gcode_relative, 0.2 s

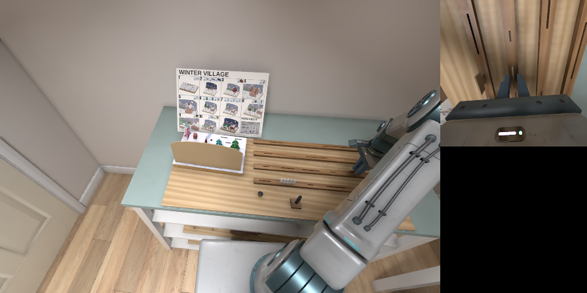R 483 -380 852, 0 0 -100, 100 -5 0, 14. Base. Camera 1 154 1542, 64 3 -77, 5 -100 0

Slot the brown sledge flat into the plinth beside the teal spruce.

G91 G1 X0.2 Y0.9 Z-7.4
